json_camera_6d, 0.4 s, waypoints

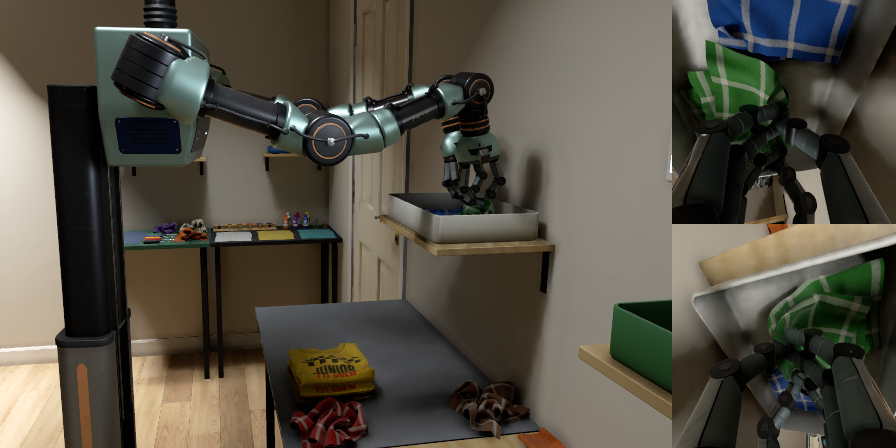R 311 -50 1258, 20 92 35, -98 19 4, 0, tips 0 -5 145, 12 8 144, -12 5 147. L 302 -63 1326, 23 97 6, 95 -24 21, 0, tips 0 -1 144, 12 -13 143, -12 -8 149. Base. Camera 1413, 1 -98 -18
{"right": {"position": [0.311, -0.050, 1.258], "rotation": [0.029, 0.347, -0.938, -0.980, 0.193, 0.041], "gripper": 0.000, "thumb": [0.000, -0.005, 0.145], "index": [0.012, 0.008, 0.144], "middle": [-0.012, 0.005, 0.147]}, "left": {"position": [0.302, -0.063, 1.326], "rotation": [-0.216, -0.004, 0.976, 0.948, -0.241, 0.209], "gripper": 0.000, "thumb": [0.000, -0.001, 0.144], "index": [0.012, -0.013, 0.143], "middle": [-0.012, -0.008, 0.149]}, "base": [0.000, 0.000, 0.000]}

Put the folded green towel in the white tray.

{"right": {"position": [0.336, -0.026, 1.268], "rotation": [0.042, 0.352, -0.935, -0.948, 0.310, 0.074], "gripper": 0.000, "thumb": [0.000, 0.017, 0.130], "index": [0.012, -0.005, 0.138], "middle": [-0.012, -0.017, 0.135]}, "left": {"position": [0.327, -0.039, 1.336], "rotation": [-0.206, -0.002, 0.979, 0.914, -0.358, 0.192], "gripper": 0.000, "thumb": [0.000, -0.022, 0.130], "index": [0.012, -0.006, 0.141], "middle": [-0.012, 0.018, 0.135]}, "base": [0.000, 0.000, 0.000]}
